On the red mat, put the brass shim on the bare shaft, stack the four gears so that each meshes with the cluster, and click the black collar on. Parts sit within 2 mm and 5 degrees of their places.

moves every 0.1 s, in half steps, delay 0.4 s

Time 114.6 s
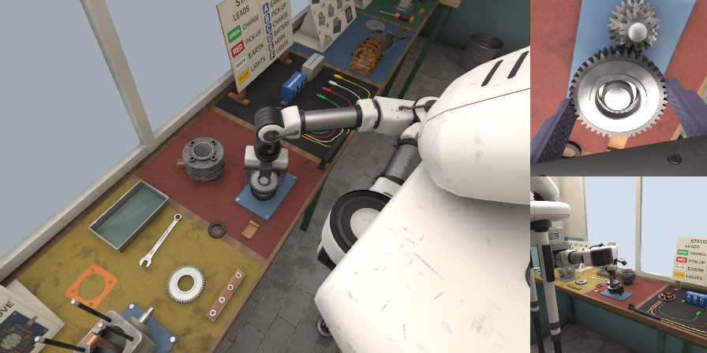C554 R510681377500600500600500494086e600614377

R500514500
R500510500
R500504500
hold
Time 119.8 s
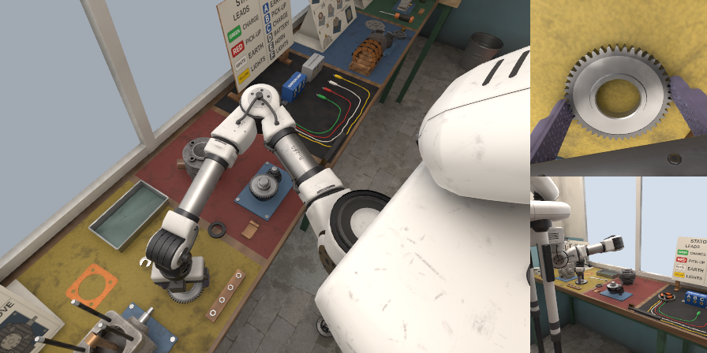C554 R461699308500600500600500507094e505615383

R518440527500502500500
R532428546500504500500
R542428567500504500500
R550434576502506499500
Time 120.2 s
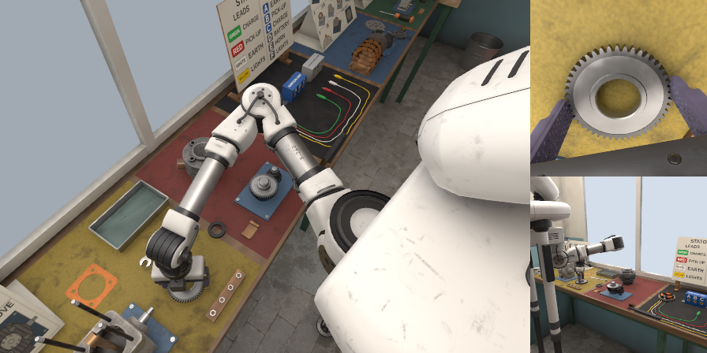C554 R461698309500600499600500506094e506614383

R554442580502508499500
R558450585502508499500
R561456585500508500500
R562460586500510500500
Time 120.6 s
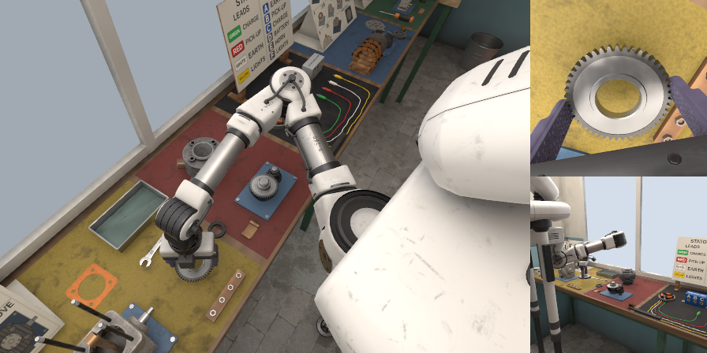C554 R468684320500600499600500504094e521606388

R565464587502508499500
R566468588502508499500
R568472587
R568476590
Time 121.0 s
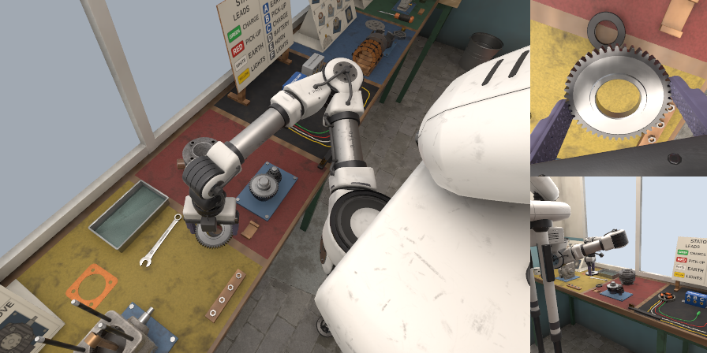C554 R480674337500600499600500498094e548602391

R566488588
R566502585
R560520578500504500500
R549532566500506500500
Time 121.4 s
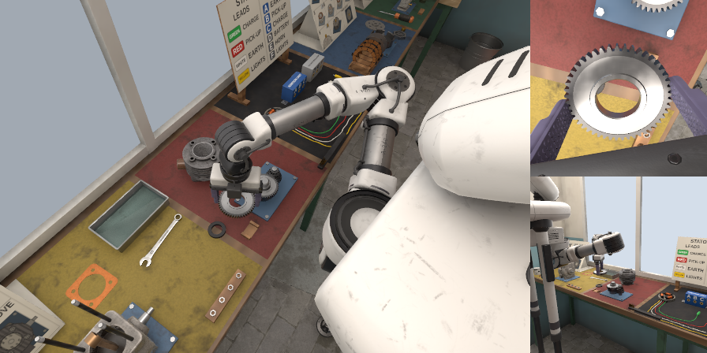C554 R494668355500600500600500494094e575603387

R535538546
R519538528502502499500
R508528512502502499500
R503512503
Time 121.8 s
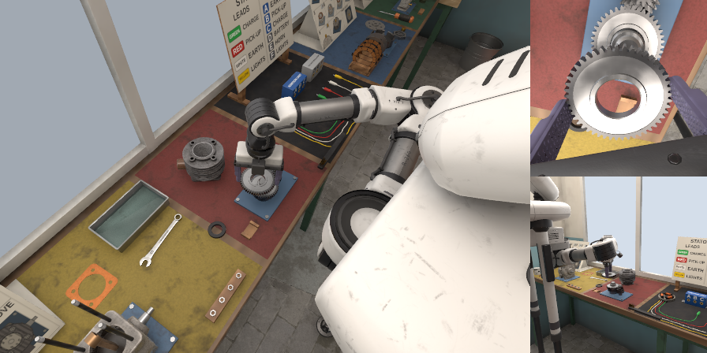C554 R506670372500600499600500492094e595609379

hold
hold
hold
R498500501
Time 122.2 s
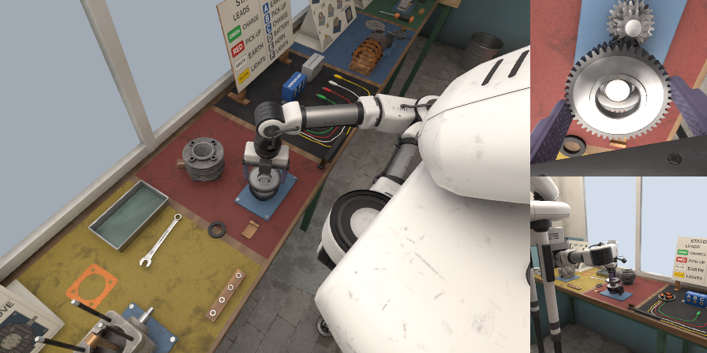C554 R510677377501600500600499490094e600613377

R498504501
R498512501
R499516498
R500514500
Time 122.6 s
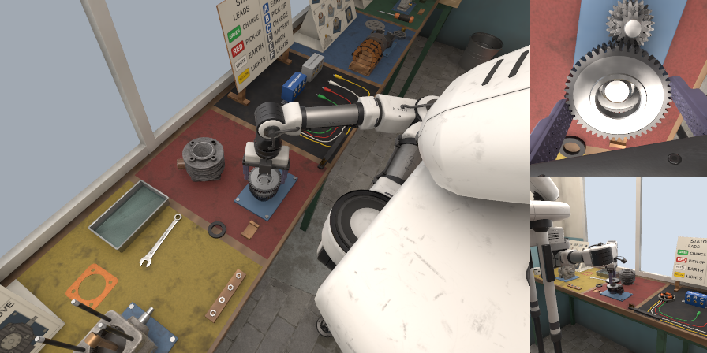C554 R510677377500600500600500490094e601613377

R500512500
R500510500
R500512500
R500510500
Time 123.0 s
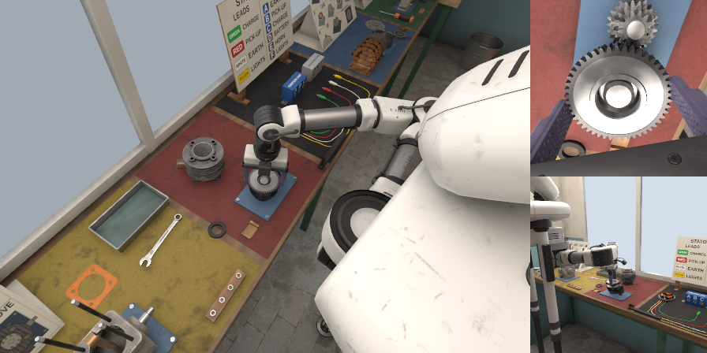C554 R510680377500600500600500490094e600615378

R500508500
R500504500
hold
hold
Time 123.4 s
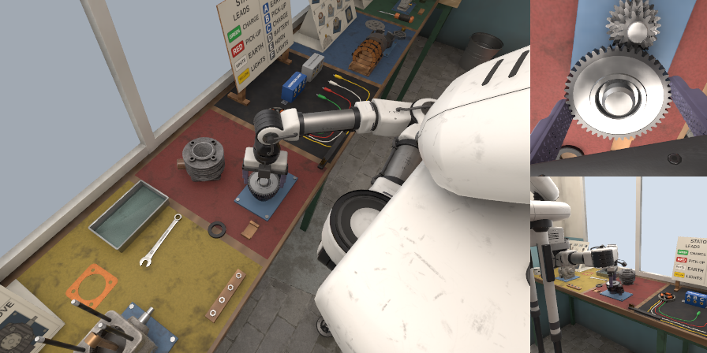C554 R510683377501600500600499490094e600616378

R502500499500500500516
hold
hold
R500500500
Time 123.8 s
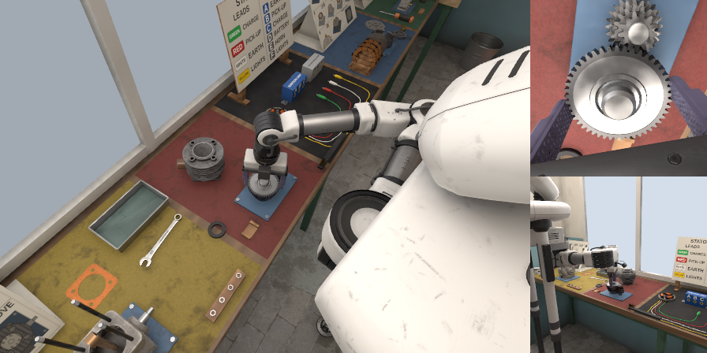C554 R510684377500600500600500490094e600617378

hold
hold
R500496500
R496476495500498500500
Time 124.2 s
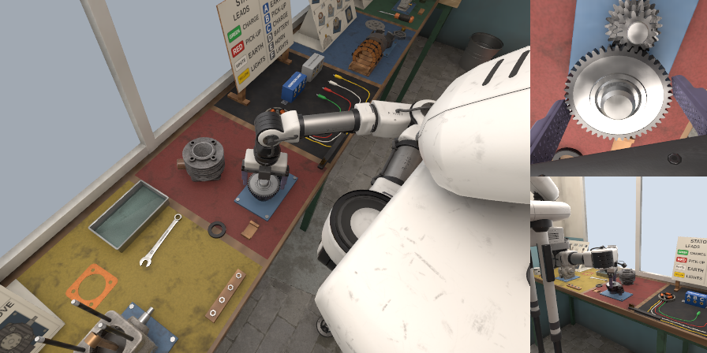C554 R510684377500600500600500490107e600617378

R488454486500496500500
R474446470500492500500
R459454453500488500500
R442472437500484500500
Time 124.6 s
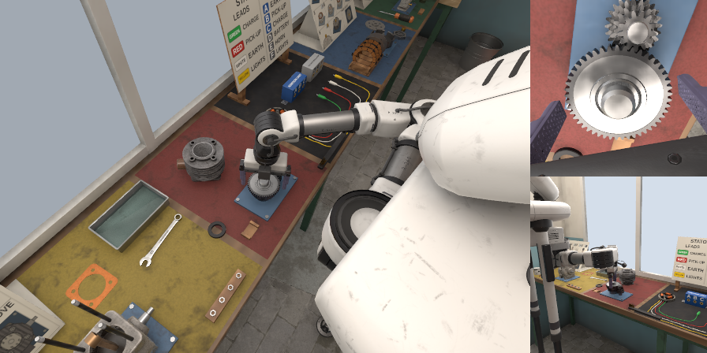C554 R510683377500600500600500490110e600617378

R427492426500482500500
R420516424498478501500
R421534431498474501500
R425550438498474501500
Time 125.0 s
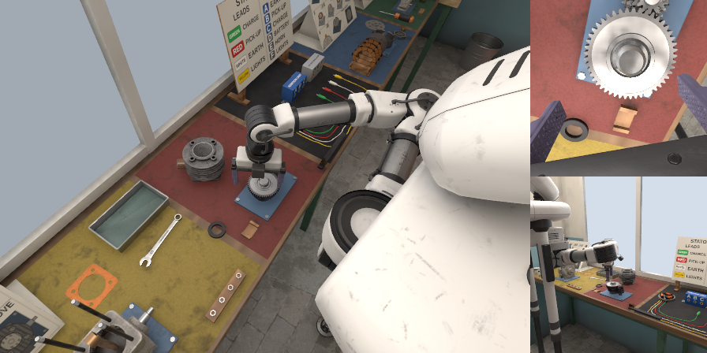C554 R504673370500600500600500497110e595611380

R430560447500476500500
R445566458500480500500
R461562470500486500500
R478552484500492503500
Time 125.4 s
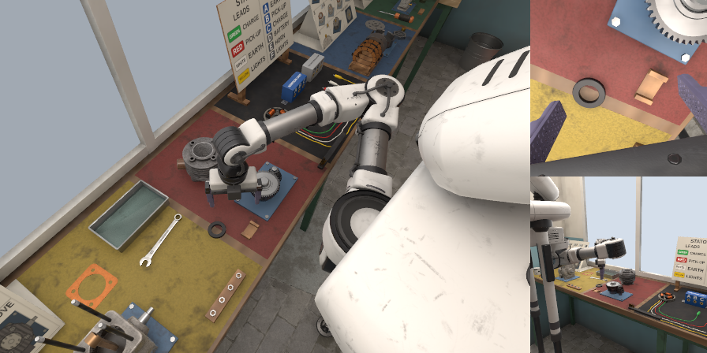C554 R488677355500600500599500513110e574610390

R489542494500496503500
R496524498
hold
R500500500
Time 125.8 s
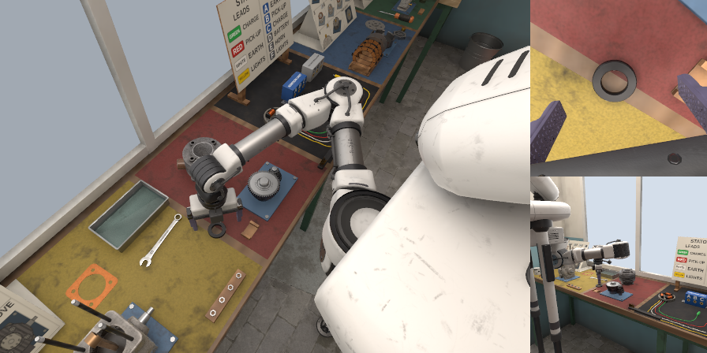C554 R477691346501600500597499526110e554616394

hold
R500502500500500500464
R501512502
R503522503
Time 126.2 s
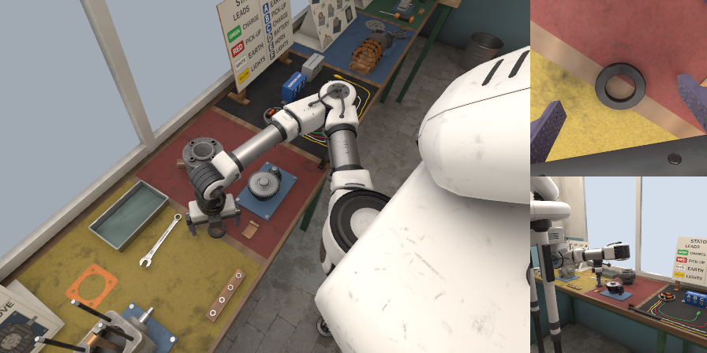C554 R477695346500600500596500527110e551619395

R503522503
R501516502
R500508500
hold
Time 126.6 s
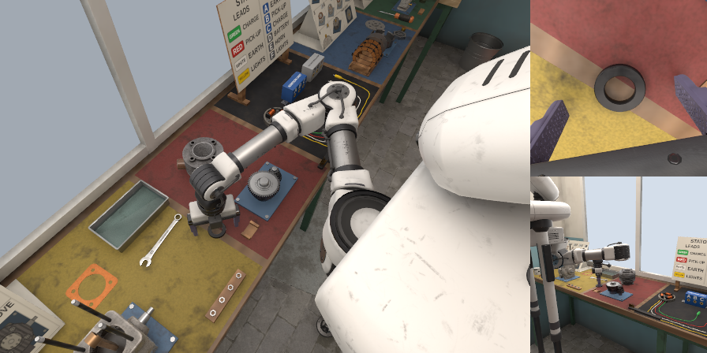C554 R477697346500600500596500527097e551619395

hold
hold
R500500500500500500460
R500500500500500500460
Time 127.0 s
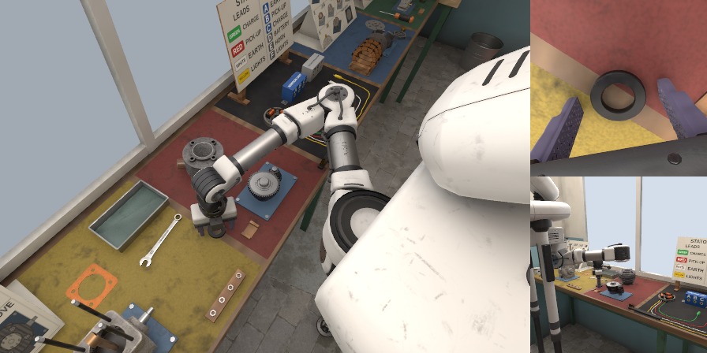C554 R477699346500600500596500527074e551621395

R500500500500500500460
hold
R500500500500500500460
R500500500500500500460
